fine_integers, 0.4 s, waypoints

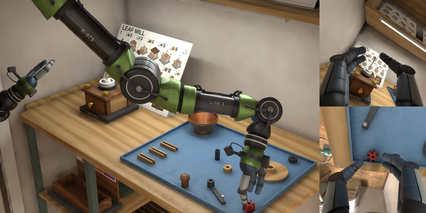R 393 -664 59, 0 1 -100, 98 19 0, 43, tips 0 -30 146, 12 29 146, -12 30 147. L 334 179 248, 92 12 37, -6 -89 44, 30, tips 0 24 145, 12 -23 146, -12 -23 146. Base. Camera -571 -1283 880, 64 63 -44, 70 -72 -3
39289,-66357,5924,-19946,-24155,-105,4256,0,-3026,14553,1151,2904,14633,-1152,2977,14699,33418,17929,24753,15388,4955,23299,2984,0,2425,14525,1152,-2276,14633,-1152,-2263,14644,0,0,0

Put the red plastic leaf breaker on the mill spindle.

39196,-66442,5328,-20152,-24008,-25,4223,0,-3027,14558,1152,2918,14623,-1152,2968,14705,33433,18032,24734,15376,4978,23298,2979,0,2431,14520,1152,-2286,14627,-1152,-2252,14629,-1,-7,-1
